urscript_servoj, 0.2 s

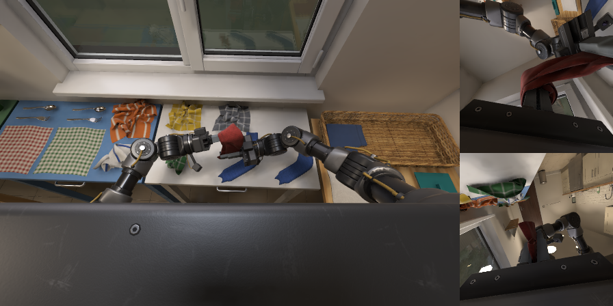R joints 34 20 -64 66 -47 40 11, 416 26 955, -18 98 -6, -98 -18 0, 4. L joints 10 16 -21 94 -56 17 66, 439 -1 1065, 18 -98 10, 65 4 -76, 3. Torso joints 930. Base. Head 0 64. Camera 112 0 1604, 43 0 -90, 0 -100 0
servoj([0.5916, 0.3446, -1.1209, 1.1494, -0.8271, 0.7062, 0.1853]) # right
rq_move(245) # right
servoj([0.1662, 0.2753, -0.3650, 1.6408, -0.9767, 0.3048, 1.1566]) # left
rq_move(247) # left
set_torso([0.930])
set_base([0.000, 0.000, 0.0000])
set_head([0.0012, 1.1207])

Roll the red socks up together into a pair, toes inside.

servoj([0.5804, 0.3528, -1.1051, 1.1554, -0.8186, 0.7056, 0.1895]) # right
rq_move(243) # right
servoj([0.1664, 0.2757, -0.3648, 1.6403, -0.9768, 0.3057, 1.1559]) # left
rq_move(245) # left
set_base([0.000, 0.000, 0.0004])
